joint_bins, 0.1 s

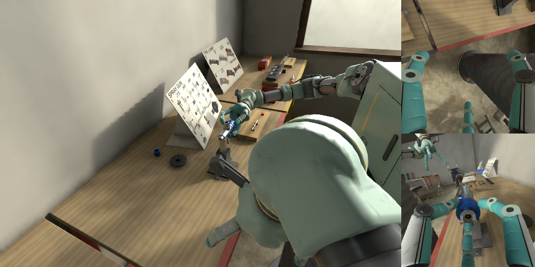R joints 17 64 -29 90 -41 74 -172, 451 -276 164, 26 97 1, 74 -19 -64, 41, tips 0 -28 147, 25 14 146, -25 15 147. L joints 106 69 -80 131 -95 98 -55, 357 228 291, 10 -37 -92, -2 -93 37, 142, tips 0 82 147, 71 -41 147, -71 -41 147. Torso joints 406. Base. Camera 383 470 644, 20 -80 -57, -98 -21 -6

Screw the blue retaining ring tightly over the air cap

127 127 130 128 127 129 138 42 128 132 126 122 125 125 133 125 126 128 128 128 128 128 128 128 255 128 128 128 128 128 128 128 128 128 128 128 128 128
